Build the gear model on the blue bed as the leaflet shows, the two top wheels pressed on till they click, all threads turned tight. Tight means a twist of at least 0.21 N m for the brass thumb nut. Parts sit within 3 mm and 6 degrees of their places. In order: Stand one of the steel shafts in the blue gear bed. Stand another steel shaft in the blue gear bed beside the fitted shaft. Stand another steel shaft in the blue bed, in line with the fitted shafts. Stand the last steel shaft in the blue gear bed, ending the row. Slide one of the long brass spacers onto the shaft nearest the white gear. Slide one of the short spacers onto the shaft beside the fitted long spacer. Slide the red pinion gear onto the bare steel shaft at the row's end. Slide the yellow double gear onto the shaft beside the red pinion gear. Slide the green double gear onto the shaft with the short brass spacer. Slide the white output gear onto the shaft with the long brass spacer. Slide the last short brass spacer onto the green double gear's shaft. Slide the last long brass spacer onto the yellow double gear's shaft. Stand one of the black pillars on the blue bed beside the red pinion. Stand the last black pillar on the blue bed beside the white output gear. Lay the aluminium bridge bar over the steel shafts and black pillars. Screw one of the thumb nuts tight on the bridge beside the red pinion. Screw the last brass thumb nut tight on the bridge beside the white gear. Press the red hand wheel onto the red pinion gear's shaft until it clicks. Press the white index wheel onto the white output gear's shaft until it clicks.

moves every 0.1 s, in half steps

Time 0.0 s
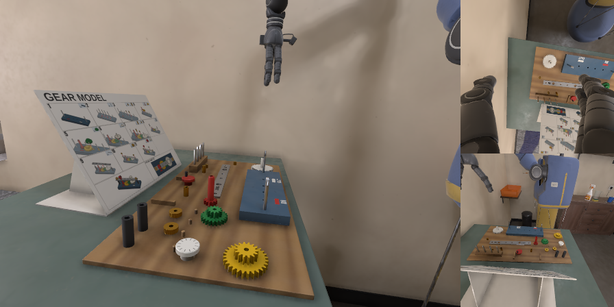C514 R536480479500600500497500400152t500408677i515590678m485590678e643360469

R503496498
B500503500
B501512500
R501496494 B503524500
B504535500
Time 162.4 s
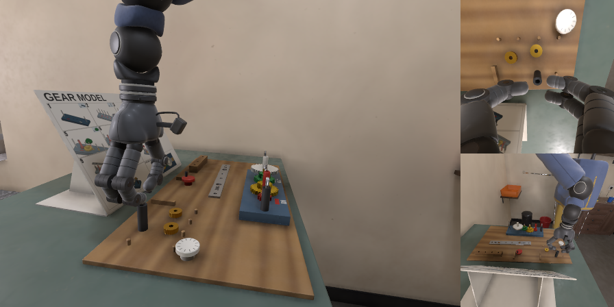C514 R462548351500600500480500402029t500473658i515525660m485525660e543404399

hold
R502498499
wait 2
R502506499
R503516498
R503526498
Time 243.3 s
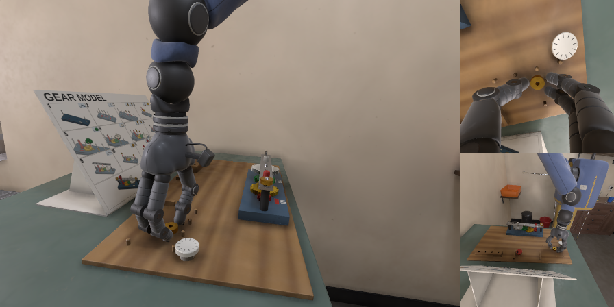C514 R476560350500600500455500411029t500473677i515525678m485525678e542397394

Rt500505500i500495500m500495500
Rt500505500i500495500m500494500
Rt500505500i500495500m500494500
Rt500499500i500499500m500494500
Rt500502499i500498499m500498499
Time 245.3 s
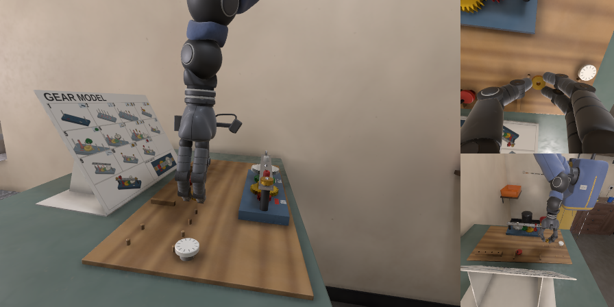C514 R488548366499600499496499400018t500479677i515520679m485519678e564389404

R561470582502446499500e580480526
R559472579502446499500
R557472580503444500500
R557472580504444499500
R559472579503444498500e565476505
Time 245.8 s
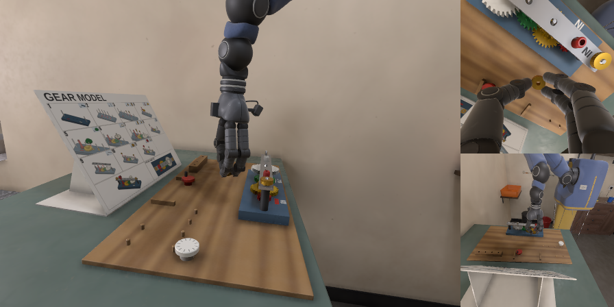C514 R503541388499600499545500411018t500479677i515520679m485518678e587384410

R559472579502444499500e560474499
R557472580502444499500
R558470581502444499500
R559470583503448500500
R562470583503452500500
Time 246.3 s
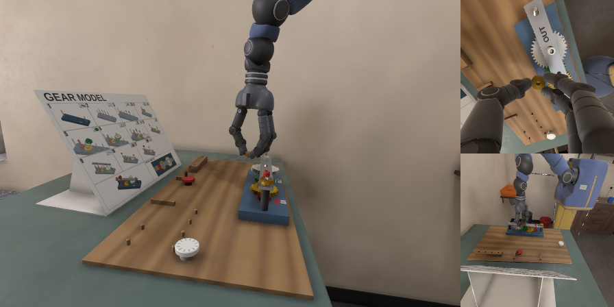C514 R519534410499600499583500444018t500479677i515520679m485518678e606376409

R561472582502454499500e538470480
R557474580503454498500
R542480559503458498500
R527490535502464499500
R513498515500474500500
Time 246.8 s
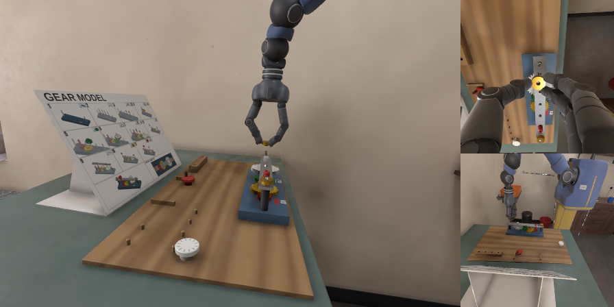C514 R531529428500600499598500481018t500479677i515520679m485518678e613369404

R508504504502484499500
R502506499
R500506497
R500504497
R503502498
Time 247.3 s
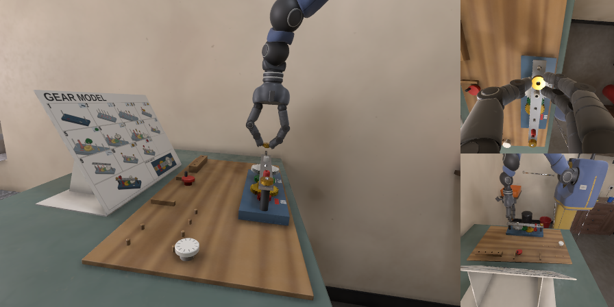C514 R532531429500600500599500488018t500479677i515520679m485518678e612369404

R503500498
hold
R500498497
hold
hold
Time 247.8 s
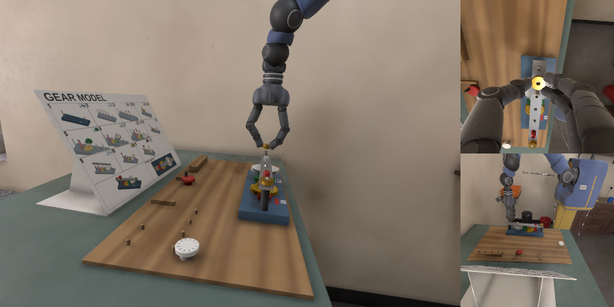C514 R532532429500600500599500488018t500479677i515520679m485518678e612370404

hold
R503496500
R502498503
R502500506
R503502508
R504500509
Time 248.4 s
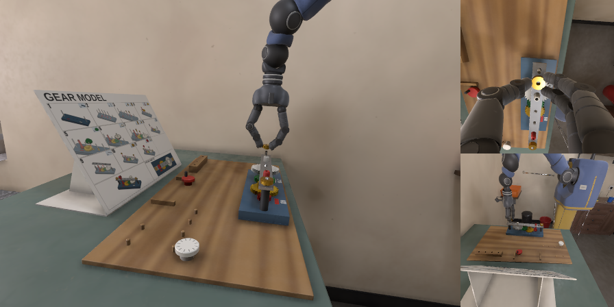C514 R532533431500600500599500488018t500479677i515520679m485518678e612371405

R503500508
R503500508
R503500508
R503500508
R505502507
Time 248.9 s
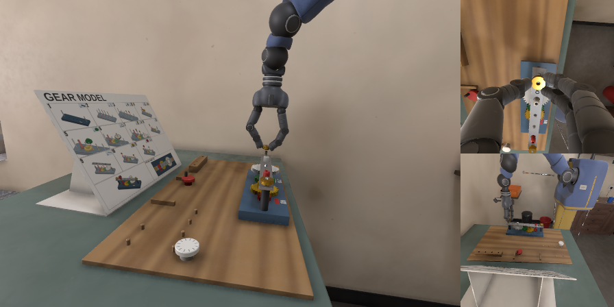C514 R532534433500600500599500488018t500479677i515520679m485518678e612372406

R503504505
R503506500
R500506497
R500506497
R503508498
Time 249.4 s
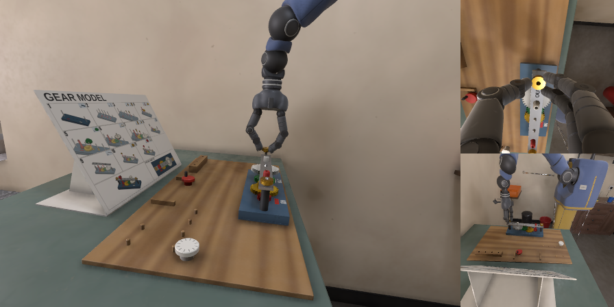C514 R532536434500600500599500488018t500479677i515520679m485518678e611373407

R503508498
R500508497
R500506497
R502496499
Ri500495498m500498499
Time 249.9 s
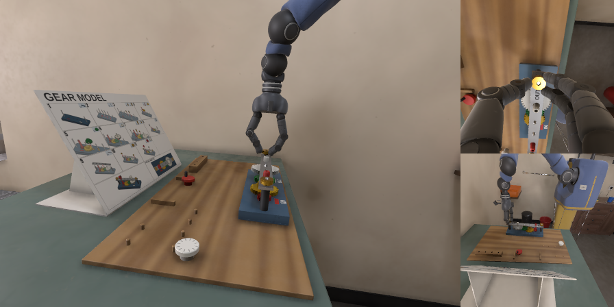C514 R532538434500600500599500488018t500479677i515520679m485518678e610374408

hold
hold
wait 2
R500496497500502500500
R500496497500514500500t500507498i500494498m500495499
R500496497501534502500i500493498
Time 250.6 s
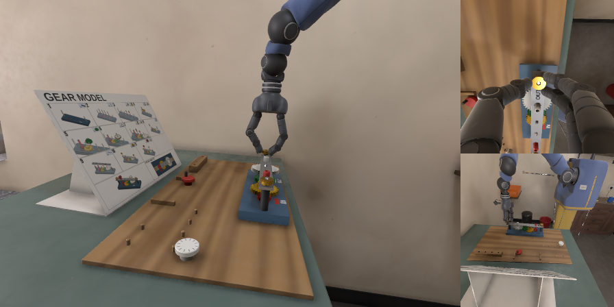C514 R532538434500600500598500480017t500480677i515520678m485519678e611375408

R503496498501564502500
R503496498498588501500t500507497
R502496496498600501500
R502496496500602500500e520540528
R502496496500602500500
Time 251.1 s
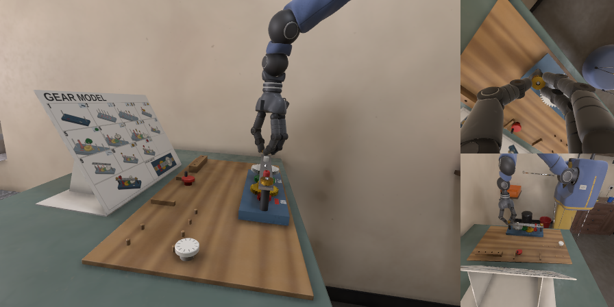C514 R532538434500600500551500414017t500479677i515519678m485517678e619382414

R501496494500602500500
R501496494500602500500
R501496494499602498500e516542526
R499496496498602501500
R499496496498602501500i500496498m500499499e513540522
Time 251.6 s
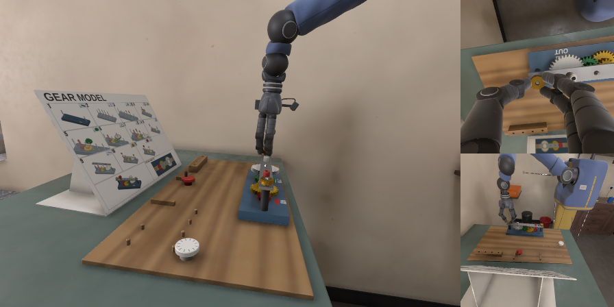C514 R533538434499600500460500408017t500478677i515518678m485516678e626392420

R501496494500600500500
R501496494500598500500
R498496494498598501500
R498496494498598501500
R498496494500598500500e506536515
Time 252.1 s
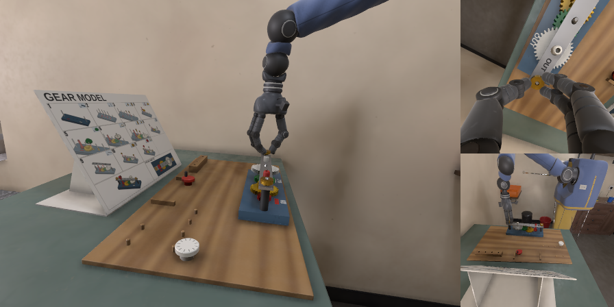C514 R533538434500600500403500476017t500477677i515517677m485516677e631401425

R498496494500598500500i500497499
R498496494498598501500
R497496495498598501500
R497496495498598501500
R497496495500596500500
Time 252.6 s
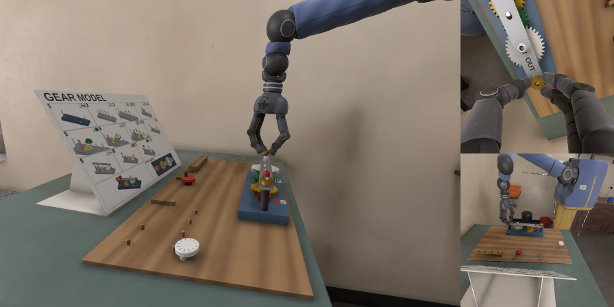C514 R533538434500600500421500562017t500477677i515518677m485517678e634409428

R498496497500580500500e501522509
R498496497500556500500t500509497i500498499
R498496497501520502500t500504499i500499500m500499500
R498496497501484502500t500499500i500501500m500500499
R498496497500448500500t500498500i500501500m500501500
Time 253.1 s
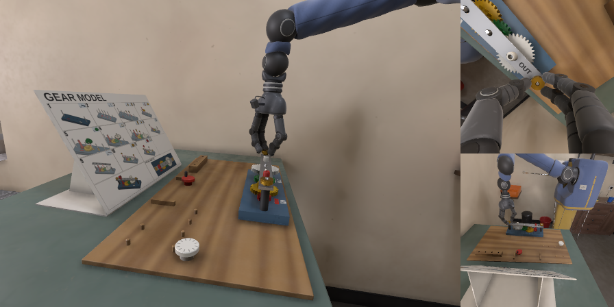C514 R533538434500600500437500578019t500476677i515518678m485518678e634411429

R498496497500420500500t500497500i500503500m500503500
R500496497500404500500t500497500i500504500m500503500
R502496499500400500500i500503500
R502496499500402500500e486472490
R502496499500402500500
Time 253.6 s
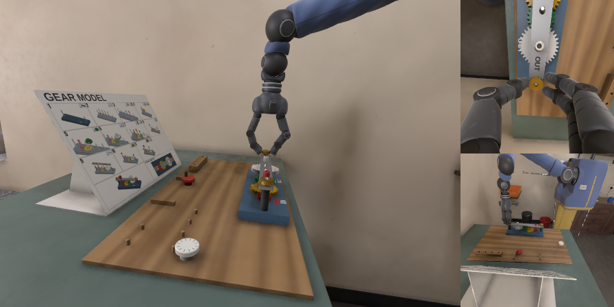C514 R532538434500600500400500502027t500473677i515522678m485521678e631405426

R503496498500402500500
R502496499500402500500
R502496499500402500500i500501500m500502500e483472487
R500496497500402500500t500502499
R500496497500402500500
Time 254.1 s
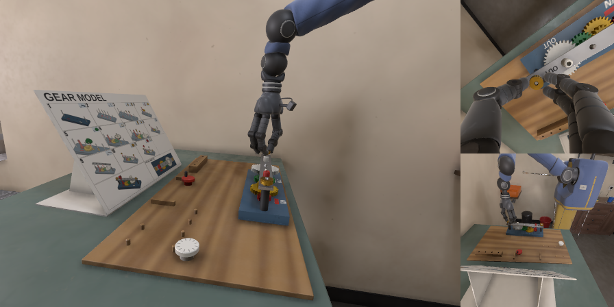C514 R532538434501600500438500422027t500473677i515523678m485523678e627397423

R502496496500402500500i500501500m500501500
R503496498501400502500e478470483
R502496499500398503500
R502496499500398500500
R502496499500398500500t500501500e470472482
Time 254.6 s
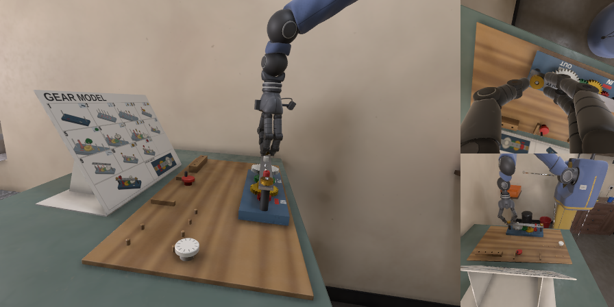C514 R532538434500600500526500403027t500474676i515523678m485523678e622388418

R500496497500398500500
R500496497500398500500
R502496499501398502500m500501500
R504498499501398502500e468472479
R503496498500398500500i500501500
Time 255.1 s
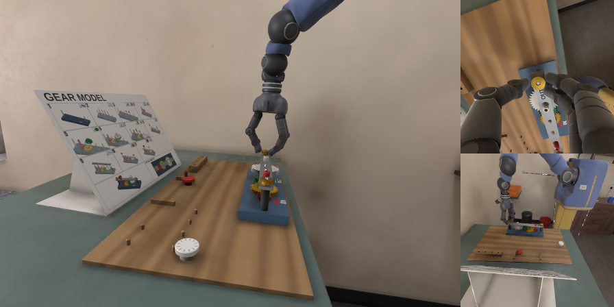C514 R532538434500600500594500465027t500475676i515523678m485524678e614378411

R502496496500398500500
R502498496498406501500t500505500i500496500m500496500
R504498499500428503500
R506500498501456502500t500505500m500496500
R505498497501480502500t500499500i500496500m500496500
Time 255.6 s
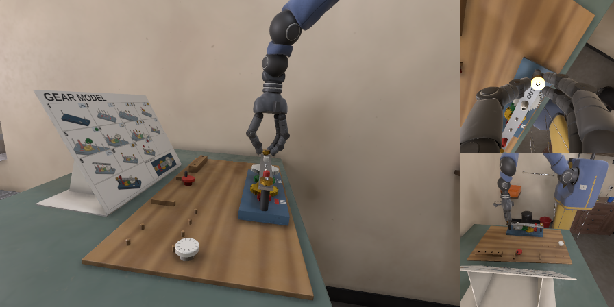C514 R533539434500600500596500529021t500477677i515521678m485520678e608372406

Rt500500499i500501500m500496500
Rm500496500
Rt500501500i500501500m500496500
R502498499500506500500t500501500m500495500
R502496499500520500500t500502500i500499500m500499500e496512508
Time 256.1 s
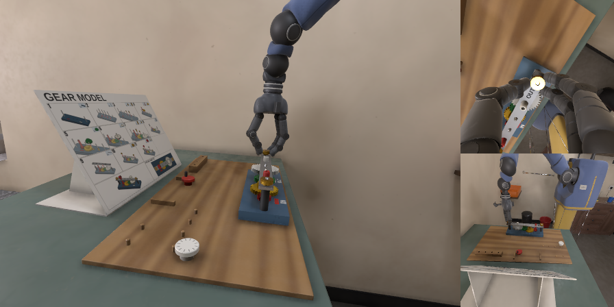C514 R533539434499600500596501526020t500476677i515521678m485516678e608372406

R502496499500540500500t500505498i500496499m500498499
R502496499500568500500t500506498i500495499m500497498
R502498499498590501500t500507498m500496498
R502498499498600501500t500506498i500497499
R503496498500604500500t500507498i500497499m500496499e524538530
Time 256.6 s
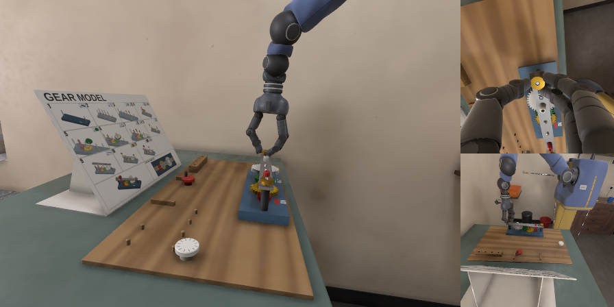C514 R533539434499600500590501455017t500477676i515519678m485516678e615378411

R503496498499604498500
R503498498499602498500
R503498498500602500500
R505496497500602500500e520540525
R505496497499602498500
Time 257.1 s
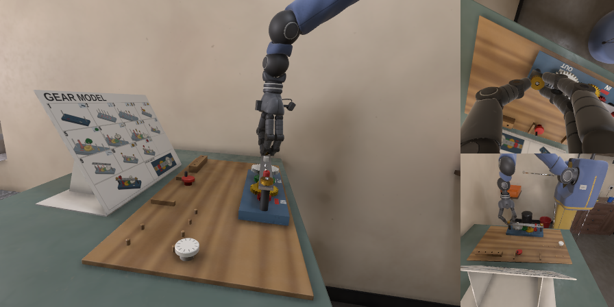C514 R532539434499600500516500401017t500477677i515518677m485515678e623387417

R504498495499604498500
R504498495500602500500
R504496495500600500500e515538521
R504496495497600500500
R504498495497598500500
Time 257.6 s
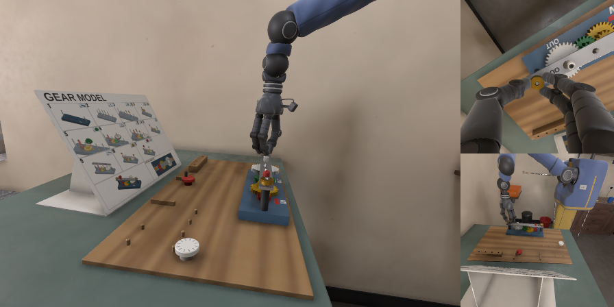C514 R533539434499600500429499429017t500477677i515518677m485515678e628396423

R504498495500598500500
R503496493500598500500e509536516
R503496493497598500500
R503498493497598500500
R503496493500598500500
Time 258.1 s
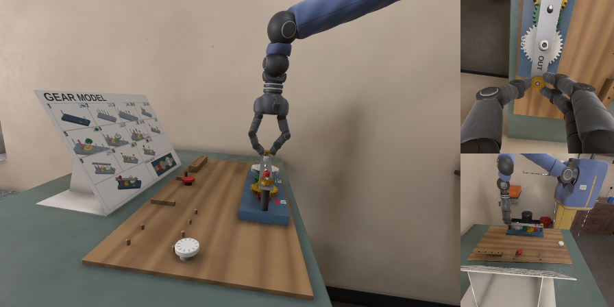C514 R533539434500600500401500512017t500478677i515518677m485516678e633405426

R501496494500598500500
R500496493498598501500e505530511
R501496494498596501500
R499496496500580500500
R499496496500556500500
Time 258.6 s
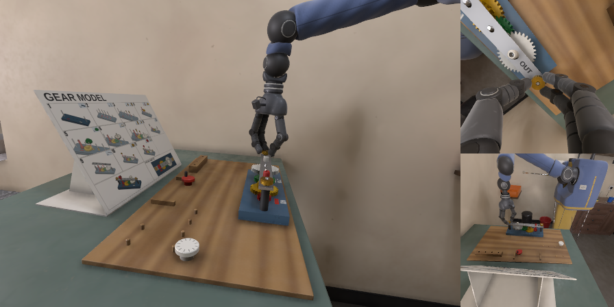C514 R533539434500600500441500581017t500478676i515519678m485516678e635411429

R499496496500518500500t500503499i500499500m500498499
R499496496500484500500t500499500i500501500m500501500
R499496496500448500500t500498500i500502500m500502500
R498496497500420500500t500497500i500503500m500503500
R499496496500404500500t500497500i500503500m500503500e487476492
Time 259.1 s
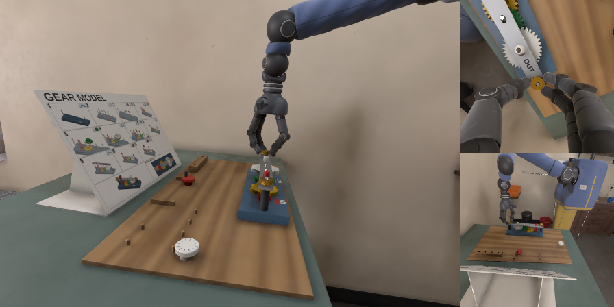C514 R533539434500600500416500554022t500475677i515521678m485519678e634410428

R500498497500400500500t500497500
R502496499501400502500t500499500m500502500
R502496499501400502500t500501500
R503496498500402500500t500501500m500504500e485472489
R502496499500402500500
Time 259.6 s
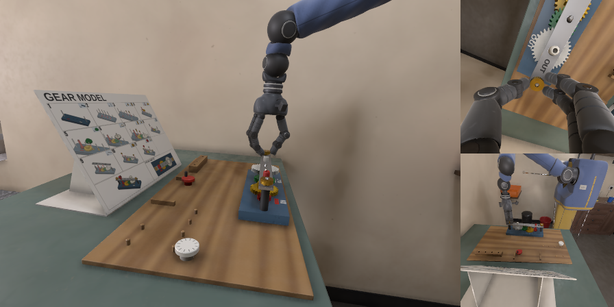C514 R533539434500600500406500466026t500474677i515523678m485522678e631402425

R502496499500402500500
R503498498501402502500
R502496499501402502500
R500496497501402502500e475470486
R500496497502400499500
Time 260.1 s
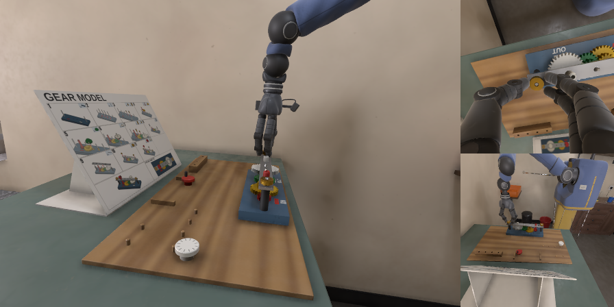C514 R533539434500600500470500405027t500474677i515523678m485524678e627394421

R502496496502398499500
R502496499501398502500
R502496499501398502500
R503496498500398500500t500502499e469470480
R502496496500398500500t500501500
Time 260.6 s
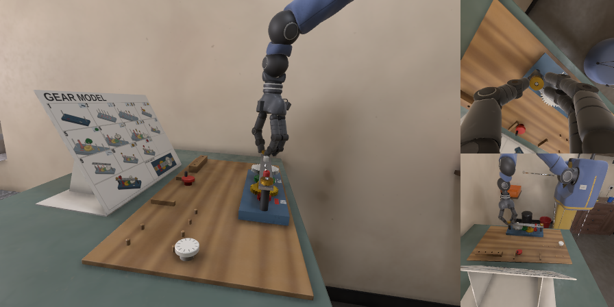C514 R533539434500600500560500420027t500474677i515523678m485524678e620384416

R500496497501398502500
R500496497501398502500t500501500
R503496498500398500500e465472478
R503498498500398500500
R502496499501404502500t500506500i500495500m500494500
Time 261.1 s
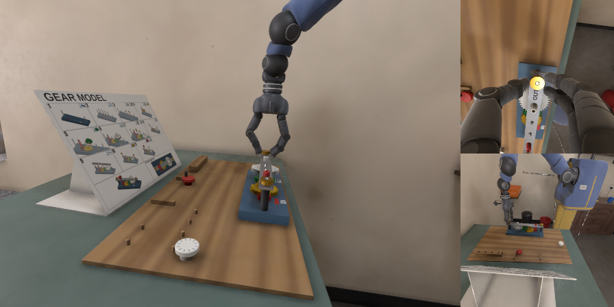C514 R533539434500600500600500502026t500475677i515523678m485524678e611375409

R502496499501428502500
R502496499500456500500t500501500
R503498498500480500500i500495500m500494499
Rt500499499i500501500m500494500
Ri500501500
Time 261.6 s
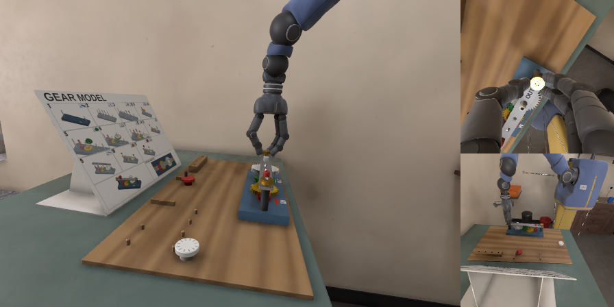C514 R533539434500600500595500530020t500476677i515519678m485516678e608372406

Rt500503499i500498500m500500499
R500496497500506500500t500506499i500496499m500499499
R502496499500520500500
R502496499500540500500m500498499
R502496499500568500500i500496499m500497499e518526522
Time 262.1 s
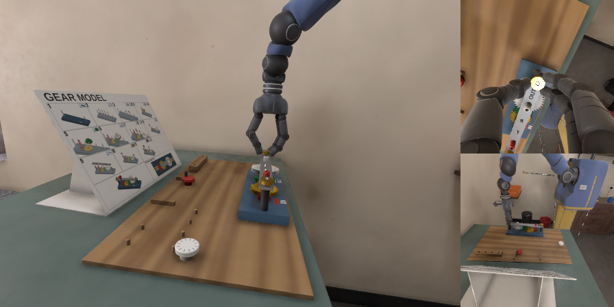C514 R533539434500600500600500509018t500477677i515519678m485516678e610374407

R502498499500592500500t500505498
R503496498500602500500t500506498i500495499m500497499
R503496498500602500500t500507497i500495498m500496498e528538532
R503496498500602500500i500495498
R503498498500602500500t500508497
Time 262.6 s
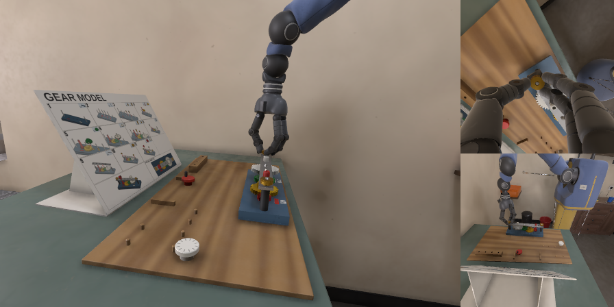C514 R533539434499600500566500425017t500477677i515518678m485515677e618382414

R503496498500604500500m500498499e523542525
R503496498500604500500
R505496497497602500500
R505496497497602500500e517540524
R504496495499602498500
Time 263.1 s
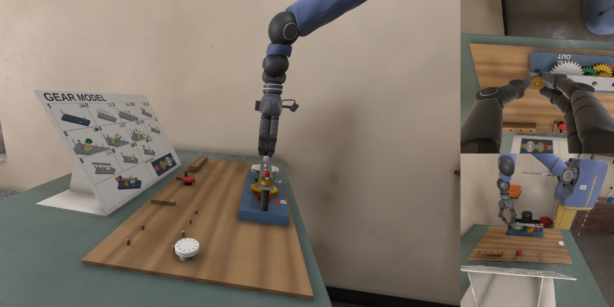C514 R533539434499600499477499403017t500477677i515517678m485515677e626391420

R504496495500600500500
R504496495500598500500
R504496495499598498500
R504496495499598498500e507536517
R504496495498598501500
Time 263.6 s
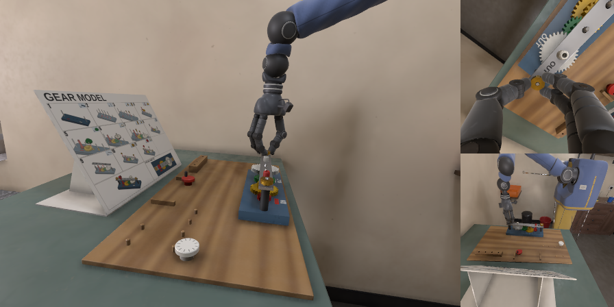C514 R533539434499600500409500458017t500477677i515518678m485516677e630400424

R503496493498598501500
R501496494499598498500
R501496494499598498500e502532513
R501496494500598500500
R501494494500598500500
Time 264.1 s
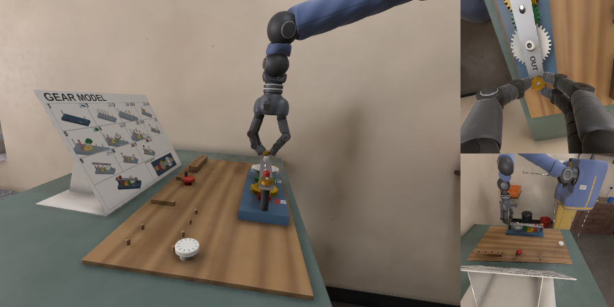C514 R533539434500600500411500547017t500478676i515518678m485517677e634408427

R499496496498598501500
R499496496498580501500
R499494496500554500500t500506498m500496499
R500496497500520500500t500503499i500498499m500498499
R500496497500484500500t500499500i500501500m500501500
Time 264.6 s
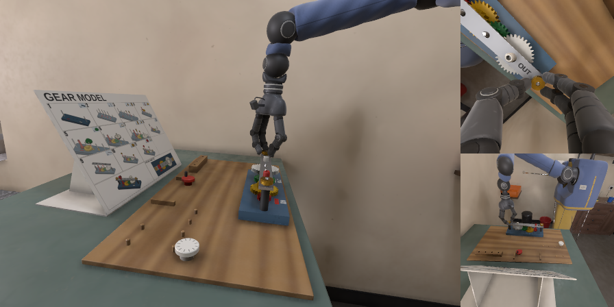C514 R533539434500600500444500583018t500478676i515519678m485517677e635413429

R500494497500448500500t500498500i500502500m500502500
R499496496501420502500t500497500i500503500m500503500e487476492
R499496496501404502500t500497500i500503500m500503500
R500496497500400500500
R502496499500402500500t500500499m500502500
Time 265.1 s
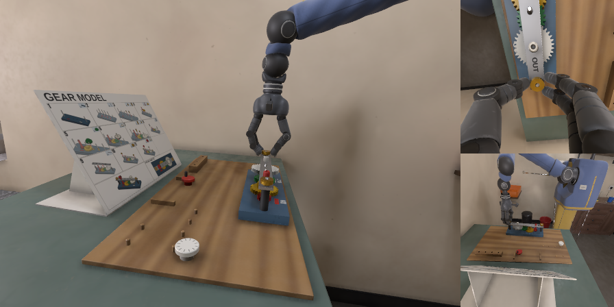C514 R533539434500600500402500520025t500474677i515522678m485521678e633407427

R503496500501402502500t500501500
R503496498501402502500i500501500m500503500
R502496499502402499500m500502500
R500496497502402499500i500501500e477472489
R500498497500402500500
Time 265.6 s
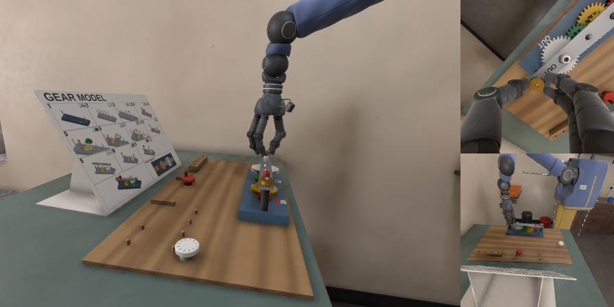C514 R533539434500600500424500435027t500474677i515523678m485523678e629399424

R502496499501402502500
R502496499501402502500
R503496498500400500500e477470485
R502496499500398500500
R500496497501398502500
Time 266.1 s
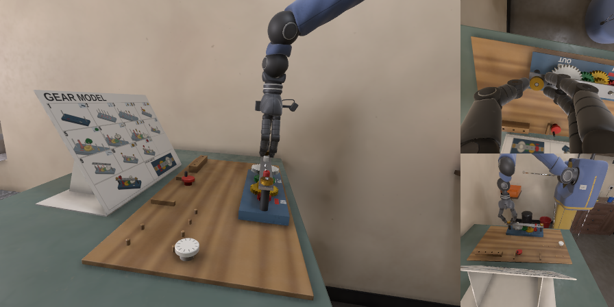C514 R533539434500600500507500400027t500474677i515524678m485523678e624390419

R500496497501398502500
R503496498501398502500e469470480
R503496498500398500500t500501499
R502496496500396500500
R500496497501396502500
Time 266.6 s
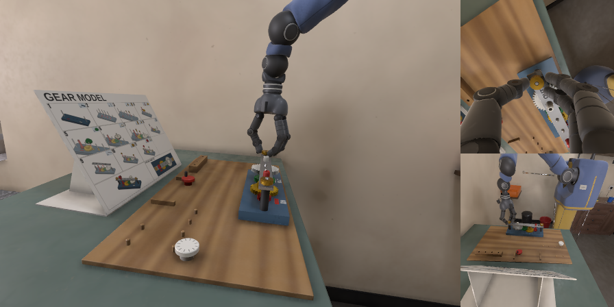C514 R533539434500600499586500448027t500474676i515524678m485523678e617381413

R502496499501398502500
R503496498501398502500
R503496498501406502500t500504501i500494500m500496501e462476478
R503496498500430500500
R500496497500456500500t500499500m500495500
